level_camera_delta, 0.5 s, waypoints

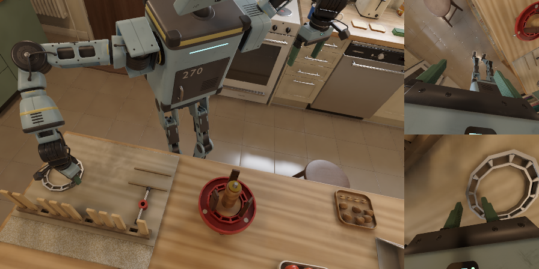R -445 946 463, 1 100 0, -87 1 50, 44. L 409 491 750, 0 100 0, -87 0 -50, 110. Base. Camera 986, 7 79 61, 100 -9 0

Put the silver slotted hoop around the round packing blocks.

R499519500500500500500 L500501500 B500500500
